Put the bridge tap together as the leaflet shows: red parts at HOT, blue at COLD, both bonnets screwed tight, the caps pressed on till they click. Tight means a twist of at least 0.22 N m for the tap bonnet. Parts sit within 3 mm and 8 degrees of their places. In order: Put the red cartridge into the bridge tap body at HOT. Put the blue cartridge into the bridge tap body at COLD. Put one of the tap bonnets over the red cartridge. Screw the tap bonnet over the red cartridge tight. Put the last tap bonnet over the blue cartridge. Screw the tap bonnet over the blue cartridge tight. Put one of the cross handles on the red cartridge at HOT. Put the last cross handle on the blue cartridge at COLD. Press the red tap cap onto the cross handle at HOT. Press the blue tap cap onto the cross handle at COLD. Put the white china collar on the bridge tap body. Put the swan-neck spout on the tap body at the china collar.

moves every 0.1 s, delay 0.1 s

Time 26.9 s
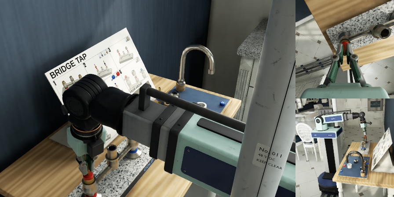C533 R461642393488598514577500563007e490588373

hold
hold
hold
hold
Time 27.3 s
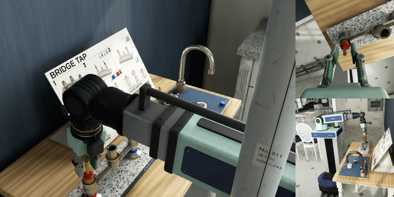C533 R461642393488598514577500563030e490588373

R500498500
R500490500
R500478500
R500463499
R501451499
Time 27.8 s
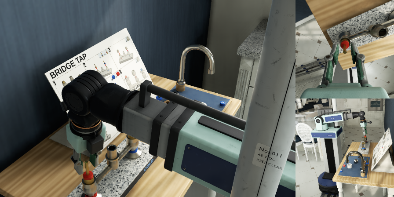C533 R461637393488598514577500563030e490584373

R501440500
R501433503
R502431511
R504435523
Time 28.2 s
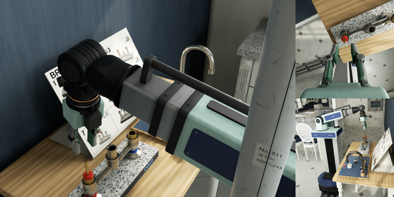C533 R462621394488598514577500563030e490573373

R507447539
R510462554
R511478565
R512489572500502500500
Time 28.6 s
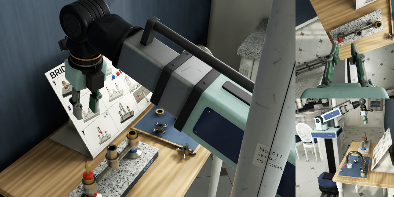C533 R464605405488598514577501563030e490558381

R513496574500505500500
R513499575500508501500
R513499574499510501500
R514499574499511501500
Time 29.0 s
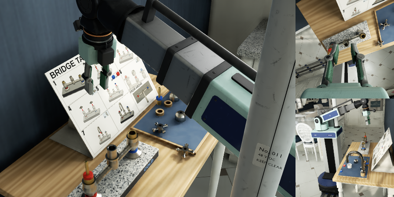C533 R468603430488598514581502558030e492555406

R517500573500511501500
R521500573500511501500
R526500571501511501500
R531500569502511500500
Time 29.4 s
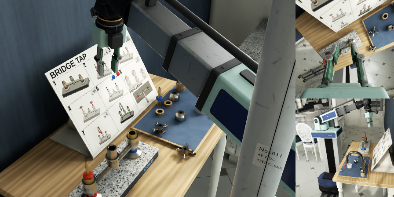C533 R472603450488598514587503550030e493555421

R536500566503511499500
R540500563503511499500
R543500562504511499500
R545500561504511499500
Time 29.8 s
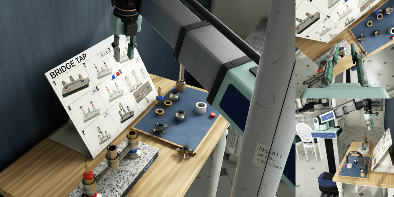C533 R483603470491598517592502539030e500554438

R546500561504511499500
R546501560504511499500
R545505560504510499500
R544513557504510499500
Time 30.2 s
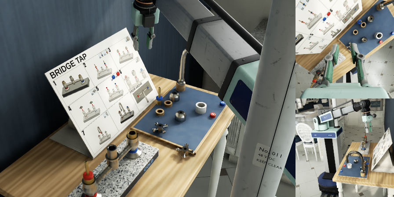C533 R496603489493597522596500529030e510555453

R538528551505509499500
R531543541505510499500
R521558528505511500500
R512566516504513501500
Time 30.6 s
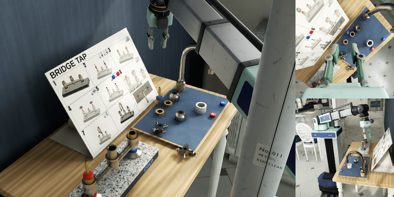C533 R508614505497596527598498517030e519564467

R506571508504513501500
R502572503504513502500
R501568501503511501500
R500560500503509501500
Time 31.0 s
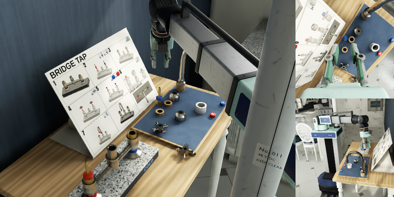C533 R510636507500595531600499504030e520584466

R500550500
R500539500
R500525500
hold
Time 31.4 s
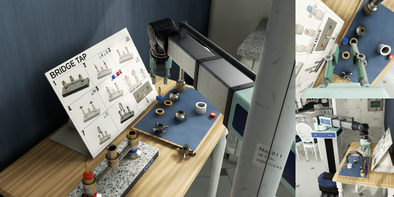C533 R510649507501594533600500499030e519596466

hold
hold
hold
R500501500
R501507503
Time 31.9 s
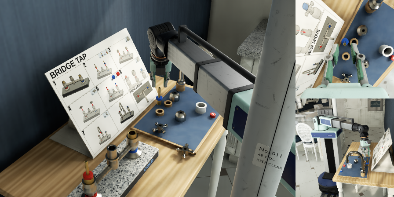C533 R510651507501594533600500499030e519597466

R501515505499500501500
R501522507
R501525506
R501523505500500500500
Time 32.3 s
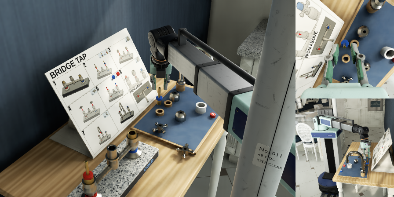C533 R510656509500595532600500499030e520601468

R501519503
R500513502
R500507501
hold
